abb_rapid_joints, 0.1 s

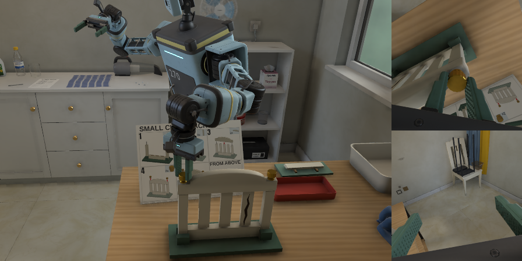R joints 71 68 -10 134 -101 65 22, 450 -261 539, 81 51 -29, 55 -83 9, 110. L joints 99 71 -70 64 82 -99 -166, 471 628 266, -1 1 -100, 37 -93 -1, 26. Torso joints 467. Base. Camera 912 1336 812, -51 -75 -43, -83 55 3
T_ROB_R: MoveAbsJ [70.7,68.2,-9.7,133.8,-101.1,64.8,21.5], vmax, fine, tool0;
T_ROB_R: g_MoveTo 110.0;
T_ROB_L: MoveAbsJ [98.7,70.8,-69.6,64.4,81.8,-99.3,-165.9], vmax, fine, tool0;
T_ROB_L: g_MoveTo 26.2;
Set_torso [466.8];
Set_base [0.0,0.0,0.0];

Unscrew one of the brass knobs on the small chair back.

T_ROB_L: MoveAbsJ [98.4,70.8,-69.0,64.4,81.7,-99.5,-157.7], vmax, fine, tool0;
T_ROB_L: g_MoveTo 16.2;
Set_base [-0.1,0.0,0.0];
